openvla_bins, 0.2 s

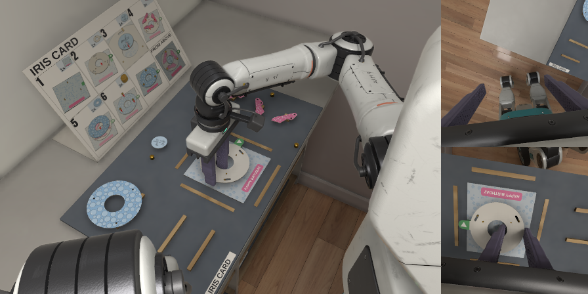R -9 55 847, 2 63 78, -51 67 -54, 40. L -55 239 385, 2 63 77, 1 -77 63, 128. Base. Camera 718, -2 -63 -77

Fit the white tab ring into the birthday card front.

129 131 132 128 127 127 77 128 128 128 128 128 128 255 128 128 128
